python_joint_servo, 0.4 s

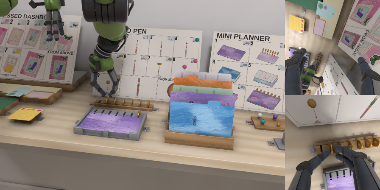R joints -20 28 48 32 -68 90, 601 0 54, 11 -14 -98, 13 -98 15, 13, tips 0 -16 146, 12 14 147, -12 14 147. L joints -1 19 95 -10 -76 -157, 635 218 247, 0 -9 -100, 93 36 -3, 126, tips 0 75 145, 12 -74 147, -12 -74 147. Torso joints 772. Base. Camera -339 -434 434, 89 28 -35, 31 -95 3
right.servo_j([-0.346, 0.496, 0.841, 0.559, -1.194, 1.573])
right.gripper.move(0.013)
right.move_thumb(0.000, -0.016, 0.146)
right.move_index(0.012, 0.014, 0.147)
right.move_middle(-0.012, 0.014, 0.147)
left.servo_j([-0.019, 0.330, 1.652, -0.180, -1.333, -2.741])
left.gripper.move(0.126)
left.move_thumb(0.000, 0.075, 0.145)
left.move_index(0.012, -0.074, 0.147)
left.move_middle(-0.012, -0.074, 0.147)
torso.move(0.772)
base.move(0.000, 0.000, 0.000)

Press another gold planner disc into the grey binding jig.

right.servo_j([-0.344, 0.525, 0.744, 0.575, -1.136, 1.530])
right.move_thumb(0.000, -0.016, 0.145)
